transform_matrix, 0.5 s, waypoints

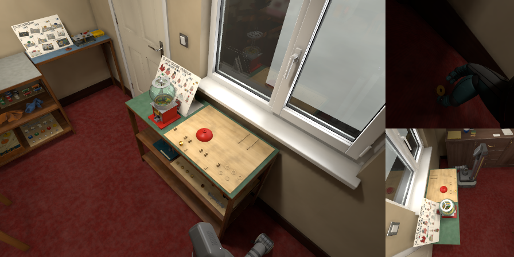R 499 -24 43, 0 -1 -100, 98 -20 0, 41, tips 13 13 105, 20 67 106, 5 67 105. Base. Camera -235 7 1920, 46 49 -74, 73 -68 0
matrix: 0.195 0.981 -0.004 0.499 0.981 -0.195 -0.009 -0.024 -0.010 -0.002 -1.000 0.043; gripper: 0.041; thumb: 0.013 0.013 0.105; index: 0.020 0.067 0.106; middle: 0.005 0.067 0.105
base: 0.000 0.000 0.000

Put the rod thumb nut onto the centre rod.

matrix: 0.195 0.981 -0.003 0.503 0.981 -0.195 -0.009 -0.026 -0.010 -0.001 -1.000 0.020; gripper: 0.032; thumb: 0.013 0.019 0.104; index: 0.020 0.063 0.105; middle: 0.005 0.062 0.104
